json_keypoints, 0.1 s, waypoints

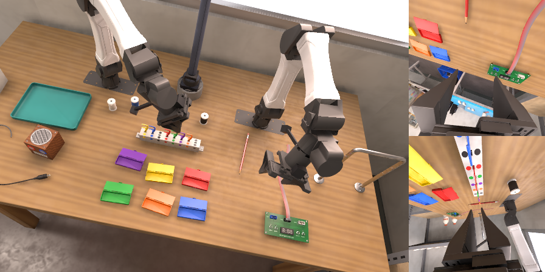R 257 15 112, -5 67 -74, -100 -10 -2, 18. L 342 328 126, 41 -24 -88, 6 97 -24, 75. Camera 729 105 843, -54 0 -84, -21 97 14
{"right": {"points": [263.2, -65.0, 201.3, 276.0, 16.8, 112.4, 237.9, 13.0, 111.7]}, "left": {"points": [292.9, 357.3, 231.4, 344.6, 374.6, 114.5, 339.1, 282.4, 137.0]}}

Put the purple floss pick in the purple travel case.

{"right": {"points": [263.2, -63.8, 200.6, 275.8, 18.2, 111.8, 237.7, 14.3, 111.0]}}
